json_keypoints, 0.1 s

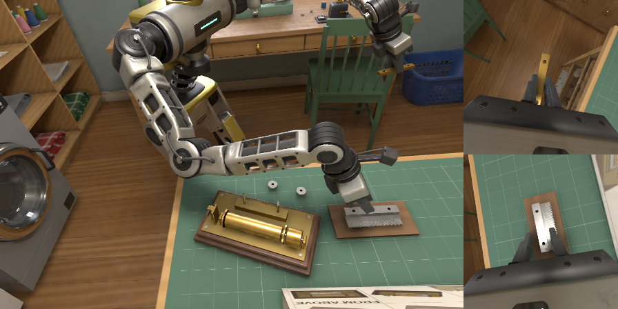R 633 -172 869, 43 28 -86, 55 -83 0, 35. L 574 273 959, 32 36 -87, 74 -67 0, 15. Base. Camera 648 -627 1413, -46 55 -70, 82 56 -10
{"right": {"points": [582.0, -206.2, 971.8, 617.9, -149.5, 868.6, 648.2, -194.9, 868.7]}, "left": {"points": [535.2, 230.1, 1064.2, 587.0, 261.6, 959.2, 560.9, 285.1, 959.2]}, "base": [0.0, 0.0, 0.000]}

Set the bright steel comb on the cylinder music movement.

{"right": {"points": [590.6, -198.8, 951.6, 626.4, -141.8, 848.5, 656.9, -187.1, 848.6]}, "left": {"points": [535.1, 229.9, 1064.6, 584.0, 264.2, 959.6, 563.8, 282.4, 959.7]}}
